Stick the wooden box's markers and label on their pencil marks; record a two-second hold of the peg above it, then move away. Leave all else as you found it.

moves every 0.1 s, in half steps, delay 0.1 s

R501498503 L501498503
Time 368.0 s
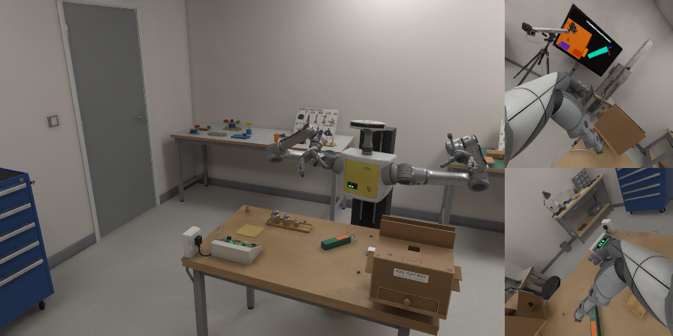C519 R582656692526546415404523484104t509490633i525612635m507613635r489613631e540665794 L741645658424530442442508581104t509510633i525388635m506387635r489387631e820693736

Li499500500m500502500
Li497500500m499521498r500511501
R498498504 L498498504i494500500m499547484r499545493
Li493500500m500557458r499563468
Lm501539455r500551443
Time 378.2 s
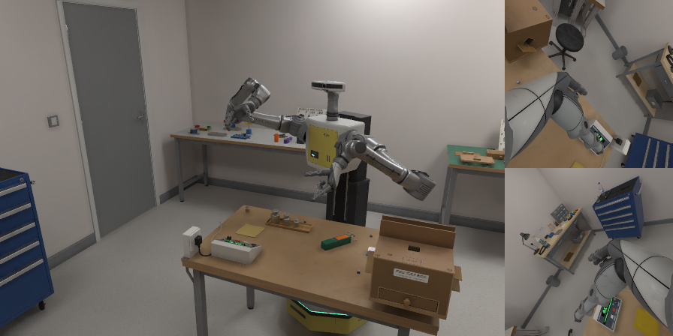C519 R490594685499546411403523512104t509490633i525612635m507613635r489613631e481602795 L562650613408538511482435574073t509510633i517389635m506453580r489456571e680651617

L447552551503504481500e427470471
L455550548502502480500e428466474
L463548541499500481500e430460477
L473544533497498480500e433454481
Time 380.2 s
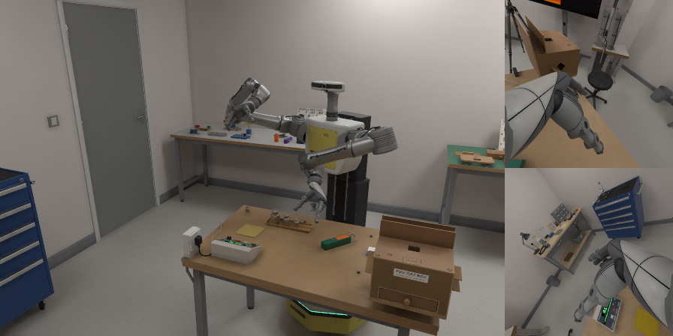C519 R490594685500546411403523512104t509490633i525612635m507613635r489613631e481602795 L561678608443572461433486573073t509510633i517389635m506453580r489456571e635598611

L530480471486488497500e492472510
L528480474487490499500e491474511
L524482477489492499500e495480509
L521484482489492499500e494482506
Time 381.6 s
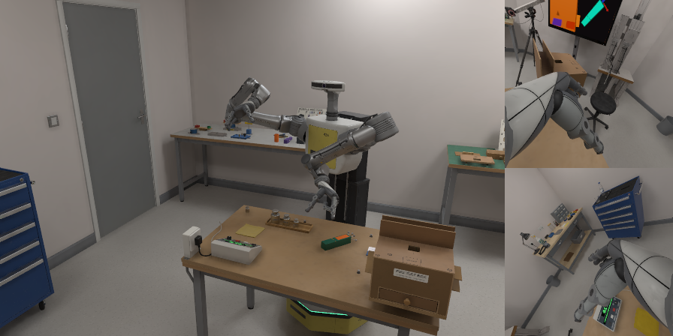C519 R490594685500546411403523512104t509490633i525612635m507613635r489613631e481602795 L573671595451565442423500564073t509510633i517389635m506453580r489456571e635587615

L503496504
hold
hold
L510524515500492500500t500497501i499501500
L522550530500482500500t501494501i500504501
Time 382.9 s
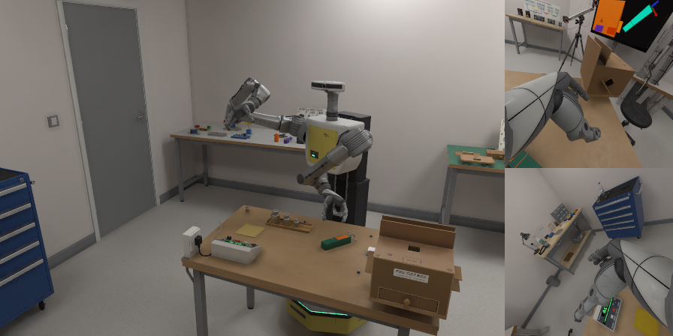C519 R490594685500546411403523512104t509490633i525612635m507613635r489613631e481602795 L594691622476566429405498531040t512487634i516409635m506453580r489456571e608602615

L562534578505470498500t502492500i500510500e448550515
L562534578505470498500t501493500i500511500
L564532579503470499500t501493500i500510500
L562532578503470499500t501493500i500505500
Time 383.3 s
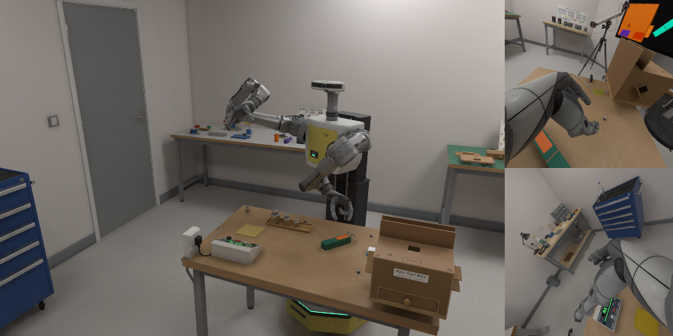C519 R490594685500546411403523512104t509490633i525612635m507613635r489613631e481602795 L608699639492567427400498510022t514476634i517423635m506454580r489456571e597615618

L562534578504470500500t500498500i499503500
L562536578504470500500t500498500e492578507
L563536576505470498500t500497499i500506499m500499499e494574511
L563536576505470498500t500500501i500501500m500499500
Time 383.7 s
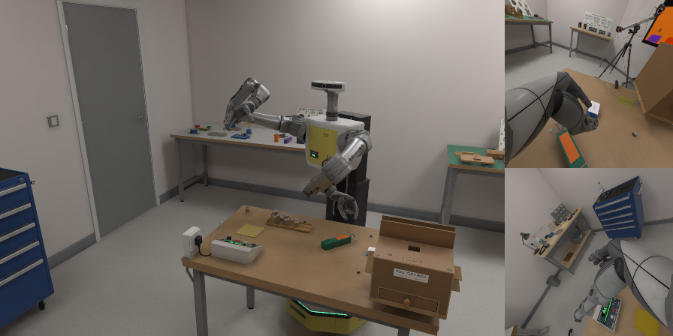C519 R490594685500546411403523512104t509490633i525612635m507613635r489613631e481602795 L622706655508568427401498488014t515471634i516428636m506454580r489456571e593634620

L561536575504470500500t500499500i500502500
L561540575504470500500i500498500
L560544574504470500500t500499500
L557546570504470500500e541582509
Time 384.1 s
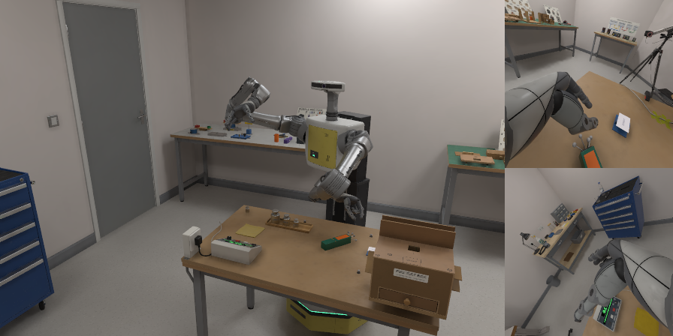C519 R490594685500546411403523512104t509490633i525612635m507613635r489613631e481602795 L636715672523570432406499467012t515469634i516430635m507453580r489456571e594652623

L550548562504474500500e547574505
L540548547504478500500
L527544531502482501500
L515538518502486501500
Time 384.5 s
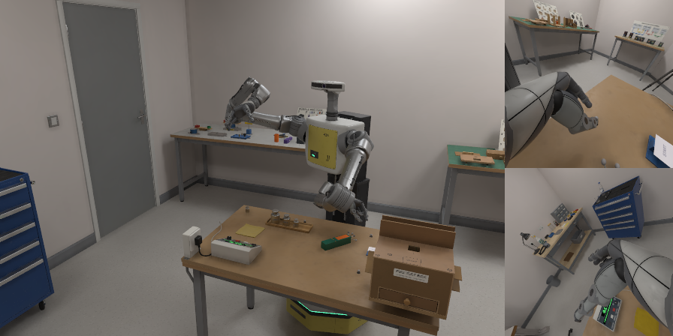C519 R490594685500546411403523512104t509490633i525612635m507613635r489613631e481602795 L648725686536571439414500449012t515469634i517429635m507453580r489456571e601669626

L507522508
L503506504502496501500
hold
hold
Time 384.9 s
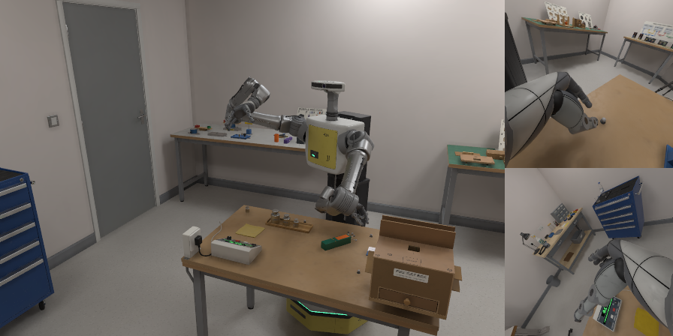C519 R490594685500546411403523512104t509490633i525612635m507613635r489613631e481602795 L650731688540571442417500444012t515469634i517429635m507453580r489456571e605672626

L511514488t500502500i500498500
L521528475502502501500
L524534470
L520532472
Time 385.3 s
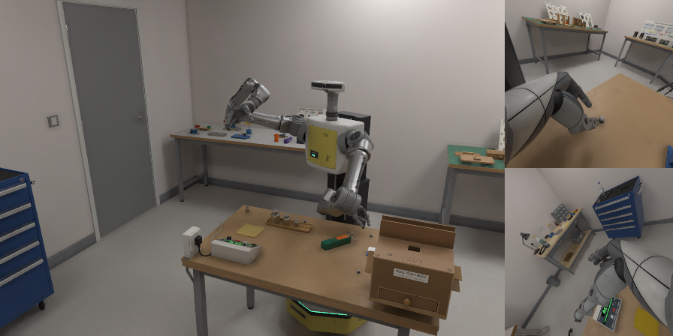C519 R490594685500546411403523512104t509490633i525612635m507613635r489613631e481602795 L652734685540572443417501444014t515471634i517428635m507453580r489456571e608671624

L516528479
L513524484501500503500
L509520489
L507516492
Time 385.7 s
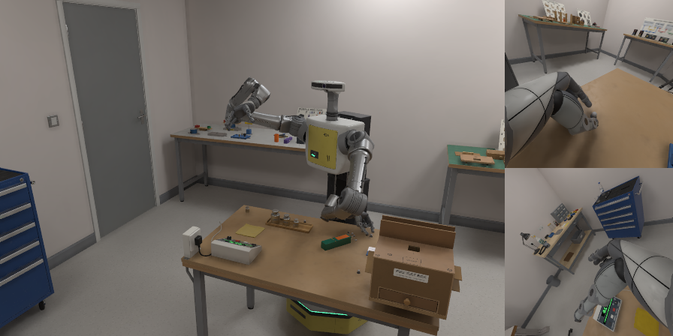C519 R490594685500546411403523512104t509490633i525612635m507613635r489613631e481602795 L655741680539572443417500444015t515471634i517428635m507453580r489456571e614671622

L505508496
L504506497500500500500
hold
hold
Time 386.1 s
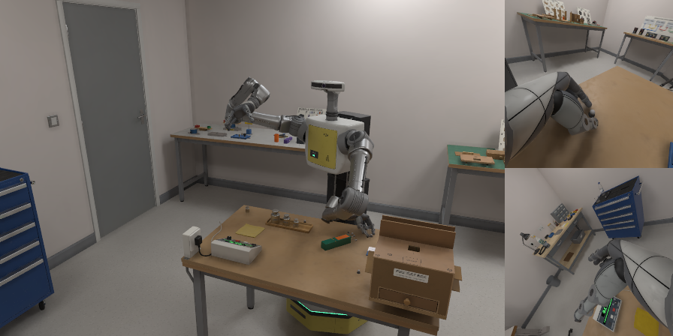C519 R490594685500546411403523512104t509490633i525612635m507613635r489613631e481602795 L656742679538572442417500444014t515470634i517428635m507453580r489456571e615671621

L505502498
L505498498
L505498498
hold
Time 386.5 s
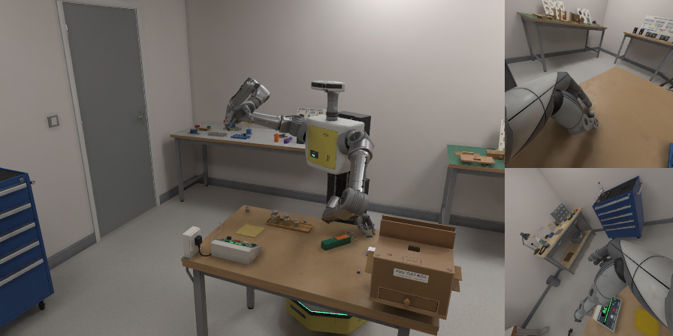C519 R490594685500546411403523512104t509490633i525612635m507613635r489613631e481602795 L656742679538572443417500444015t515471634i517428635m507453580r489456571e615671621

hold
L501498503
Lt500498500
Lt501494500i500503500
L501500503
Lt501495500i500503500
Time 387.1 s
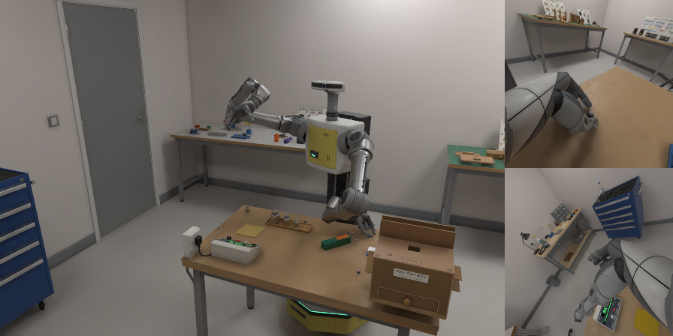C519 R490594685500546411403523512104t509490633i525612635m507613635r489613631e481602795 L656742679539572443417500444012t515469634i517428635m507453580r489456571e615671621

Lt501496500i500504500
Lt501496500
Lt501496500i500504500
Lt501496500i500504500
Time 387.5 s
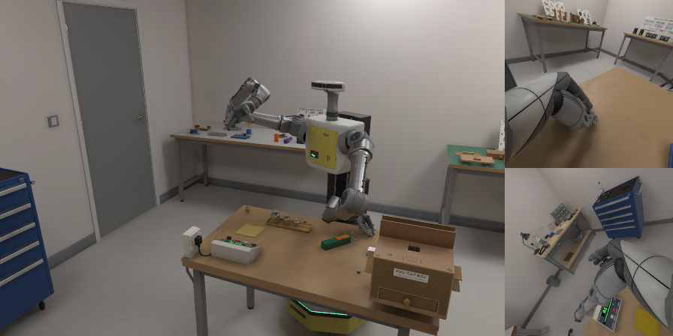C519 R490594685500546411403523512104t509490633i525612635m507613635r489613631e481602795 L656742679539572443417500444004t516463634i517433635m507453580r489456571e615671621

Lt501496500i500504500
Lt500499500i500501500
L502498501t500497499i500504499m500500498r500500498
L502492501m500500496r500500497
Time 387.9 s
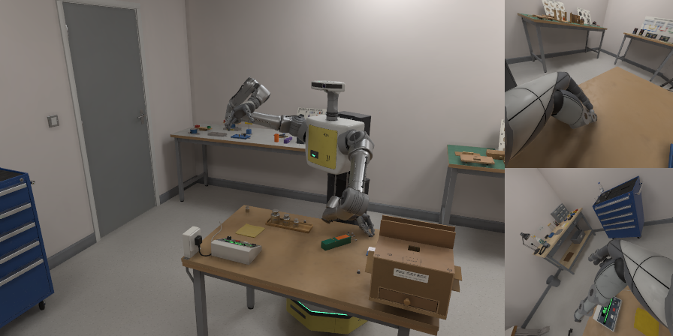C519 R490594685500546411403523512104t509490633i525612635m507613635r489613631e481602795 L656742679539572443417500444001t517461635i517435636m507453580r489456571e615671621

L502480501t501494498i501506498r500500497
L502462501m500500497r500500497
L502454501t500497499m500500497r500499497
L502468501t500499500
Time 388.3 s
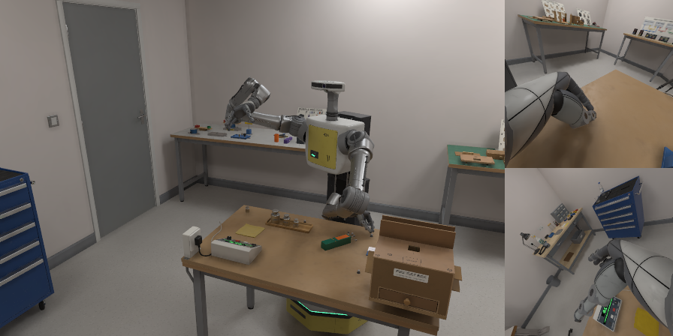C519 R490594685500546411403523512104t509490633i525612635m507613635r489613631e481602795 L656736679539573443417500444000t518456633i518441634m507452576r489456567e615668620

Lt499502502i499498502m500501505r500501505
Lt500500502i500500502
Lt500498501i500502501
Li501506500
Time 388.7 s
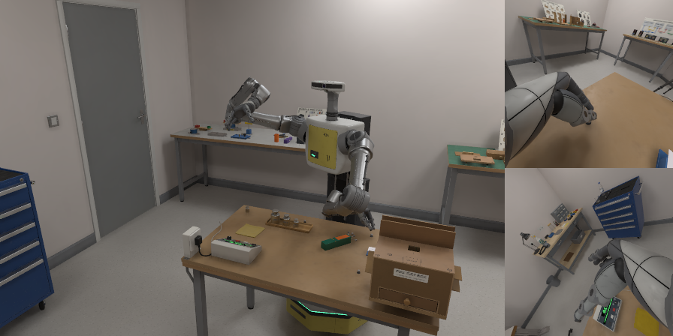C519 R490594685500546411403523512104t509490633i525612635m507613635r489613631e481602795 L656733679539572443417500444000t517457635i517440636m507453580r489457571e615667619

Lt501495498i501505498
Lt501494498i501506498m500500497r500499497
Lr500500497
Lm500500497
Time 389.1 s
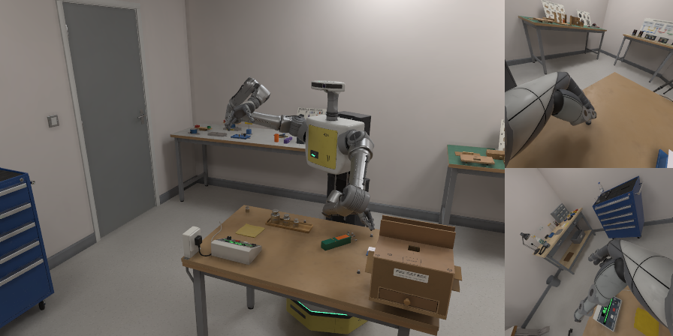C519 R490594685500546411403523512104t509490633i525612635m507613635r489613631e481602795 L656733679539572443417500444000t518455634i518442636m507453578r489456569e615667619

Lt500498499i500502499m500500499
Lt499507500i499495500m500500502r500500501
Lt498513500i499489500m500500503r500500503
Lt498513500i499488500
Li499492500
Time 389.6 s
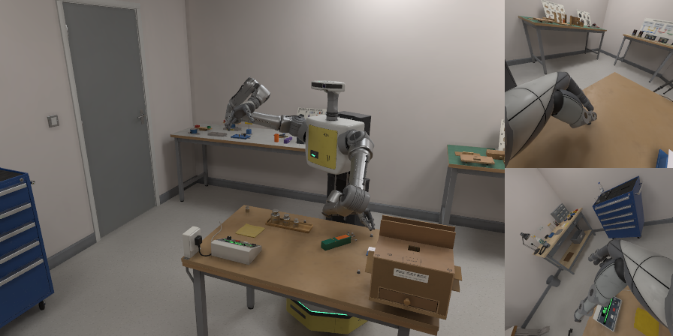C519 R490594685500546411403523512104t509490633i525612635m507613635r489613631e481602795 L656733679539572443417500444000t517461634i517437635m507453579r489457570e615667619

Lm500500501
hold
hold
L502510501
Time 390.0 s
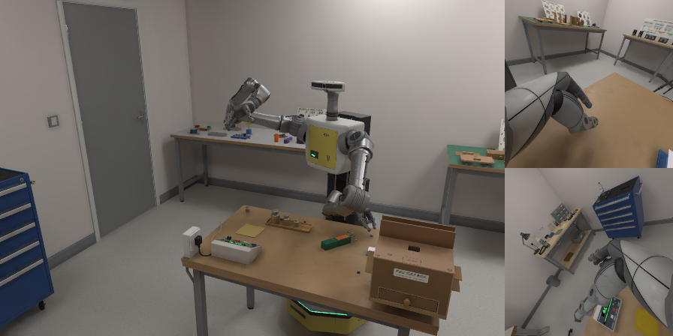C519 R490594685500546411403523512104t509490633i525612635m507613635r489613631e481602795 L656733679539572443417500444011t515469634i516430635m507453580r489457571e615667619

L502524501
L501528503
L501526503
L502522501
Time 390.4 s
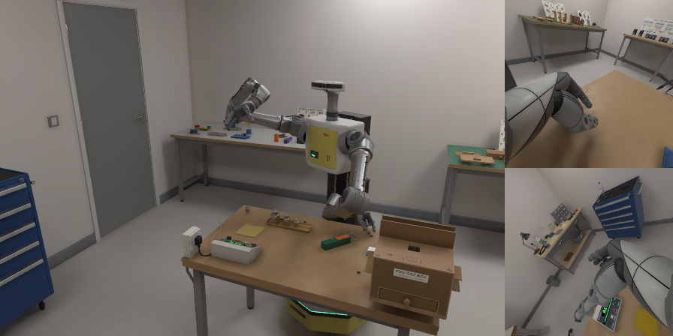C519 R490594685500546411403523512104t509490633i525612635m507613635r489613631e481602795 L656738679539572443417500444011t515469634i516430636m507453580r489457571e615669620

L502518501
L502512501
hold
hold
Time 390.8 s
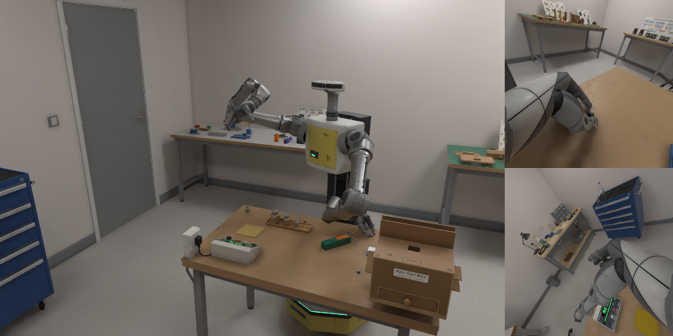C519 R490594685500546411403523512104t509490633i525612635m507613635r489613631e481602795 L657742679539572443417500444011t515469634i516430636m507453580r489457571e616671621

hold
hold
Lt500501500
L502500501
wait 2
L504500502t500497500i500503500
Lt501495500i500505500
L504500502i501505500
Lt501495500i501506500
Lt501496500i501505500
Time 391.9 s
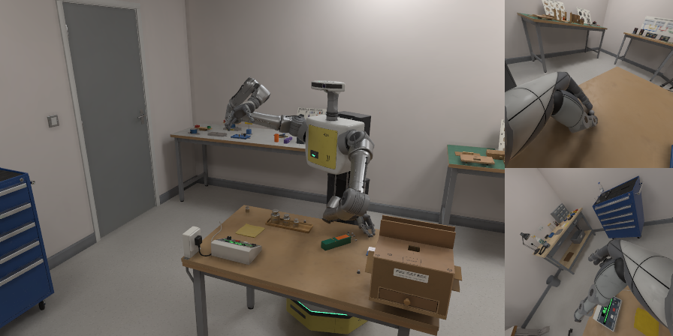C519 R490594685500546411403523512104t509490633i525612635m507613635r489613631e481602795 L657742679539572443417500444005t516465634i517434636m507453580r489457571e616671621

Lt500496500i500505500
Lt500499500i500502500
Lt500496498i500505498m500500498r500500499
Lm500500497r500500497
Lt501494498i501506498m500500496
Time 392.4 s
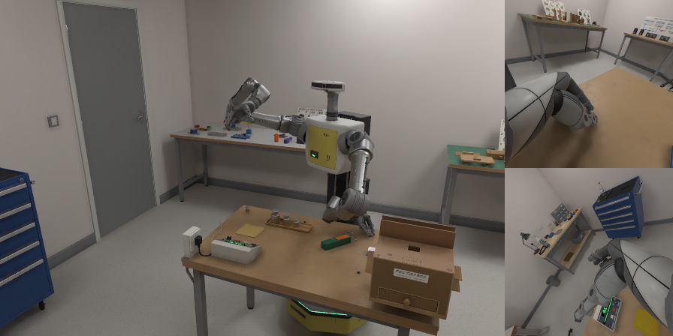C519 R490594685500546411403523512104t509490633i525612635m507613635r489613631e481602795 L657742679539572443417500444001t516463634i517438636m507453579r489457571e616671621

Lm500500497r500500497
Lm500500497r500499497
L502498501
L502490501
L502480501498500499500
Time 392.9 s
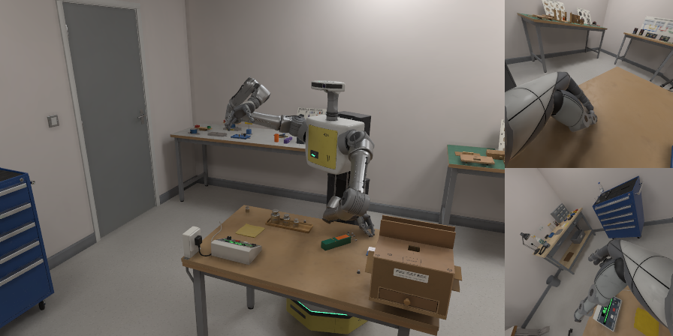C519 R490594685500546411403523512104t509490633i525612635m507613635r489613631e481602795 L657742679539572443417500444001t516463634i517439636m507453575r489456566e616671621

L502464501
L502450496
L508448477
L516450454500502500500
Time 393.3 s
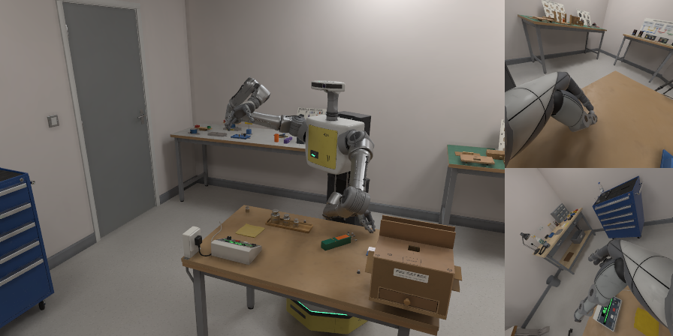C519 R490594685500546411403523512104t509490633i525612635m507613635r489613631e481602795 L657735679539572443417500444001t516463634i517439636m507453575r489456566e616668619

L521446434500504500500e540406456
L525438422498504499500e555388455
L524434420498504499500e570378461
L524432420498504499500e597380473
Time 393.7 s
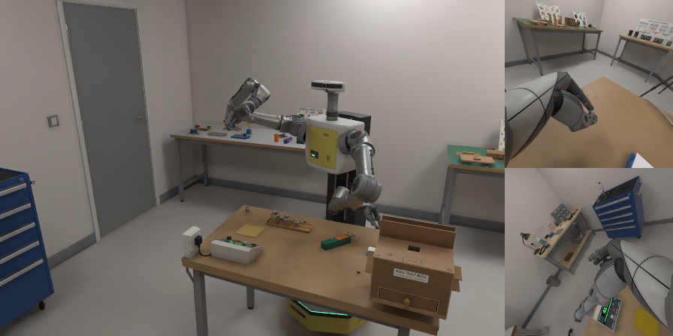C519 R490594685500546411403523512104t509490633i525612635m507613635r489613631e481602795 L661722665537572442416500446001t516463634i517439636m507453575r489456566e626648610

L522432419498504499500e621384487
L524432420498504499500
L522430419496506498500
L519432419496506498500t500495499m500500499
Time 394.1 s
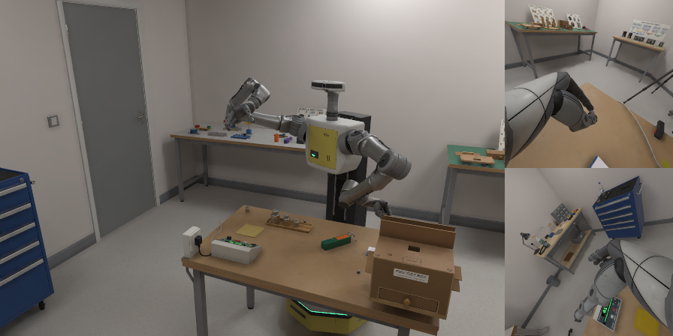C519 R490594685500546411403523512104t509490633i525612635m507613635r489613631e481602795 L666708647536573442415500448001t516463634i517439636m507453575r489456566e652620607

L518432418496506498500e637428553
L519432419
L520430418496504498500
L517430416496506498500
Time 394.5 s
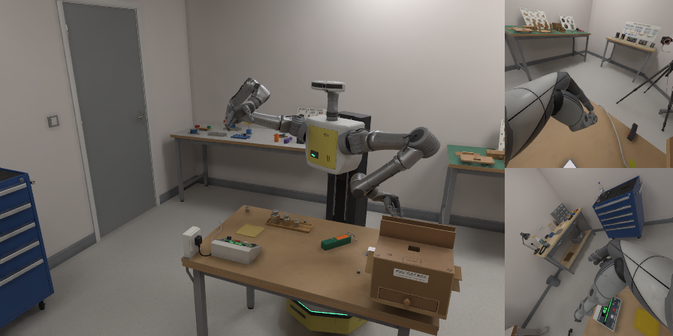C519 R490594685500546411403523512104t509490633i525612635m507613635r489613631e481602795 L670693628534573441413500450001t516463634i517439636m507453574r489456566e683603619

L514432416495506497500
L514432416495506497500
L514432416496506498500
L512432415e524486527
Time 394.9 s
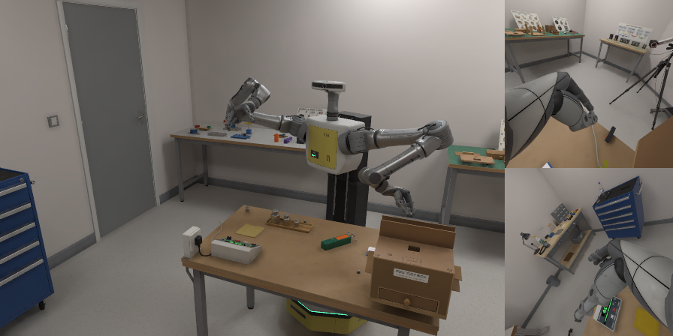C519 R490594685500546411403523512104t509490633i525612635m507613635r489613631e481603795 L673679610532573440412500453001t516463634i517439636m507453574r489456566e703600634

L512434415495504497500e506476515
L510434412495506497500e498478508
L506436410496506498500e497490501
L505438409498506499500t500494499
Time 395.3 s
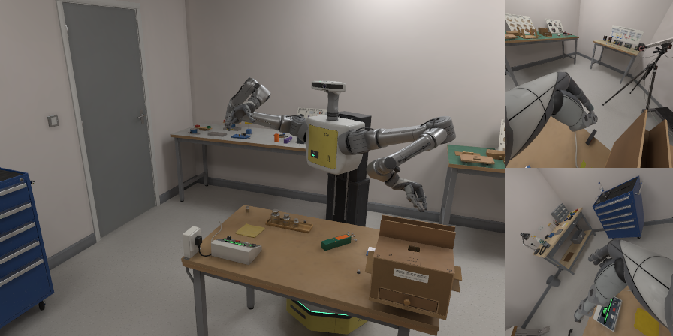C519 R490594685500546411403523512104t509490633i525612635m507613635r489613631e481603795 L676664591530573439410500456001t516463634i517439636m507453574r489456566e707596639

L503442408
L501446407496504500500
L497452402496506500500
L493458400496506498500
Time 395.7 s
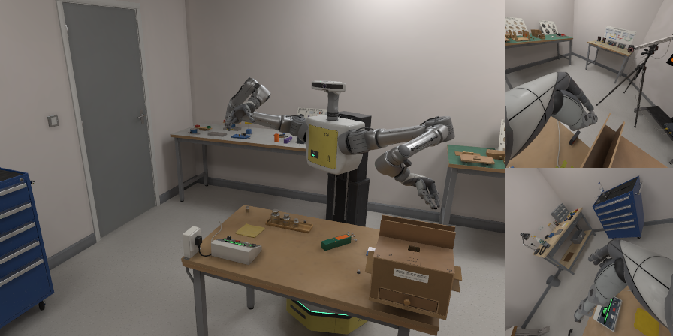C519 R490594685500546411403523512104t509490633i525612635m507613635r489613631e481602795 L677652570528573438409500458001t516463635i517439636m507453574r489456566e704596637

L489470400496506498500
L483484399496506498500t500494499
L474508401496506498500t500494499
L468532409t500494499
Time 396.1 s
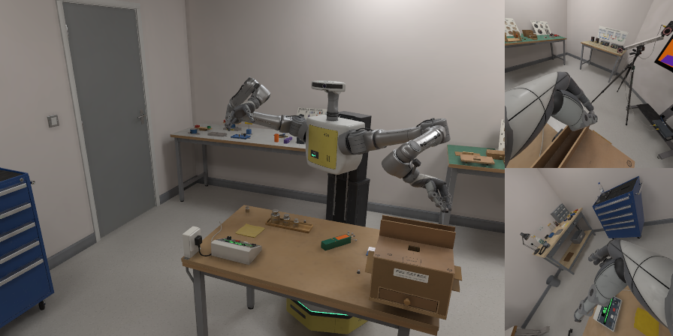C519 R490594685499546411403523512104t509490633i525612635m507613635r489613631e481602795 L674646547527573437408500462001t516463635i517439636m507453574r489456566e695596629

L463554422497506501500t500494498
L460568439497506501500t500494498
L466574458497506501500t500494498e436526463
L472570473t500494499
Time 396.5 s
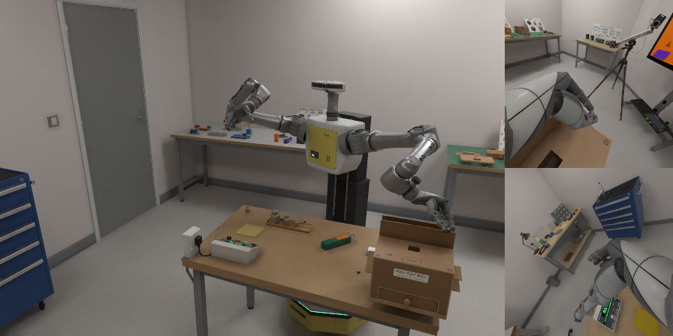C519 R490594685499546411403523512104t509490633i525612635m507613635r489613631e481602795 L667658529525573436407500464001t516463635i517439636m507453574r489456566e680601618

L476554485497504501500t500494499
L483542493t500494498
L490522497500502500500t500494498
Lt500494498
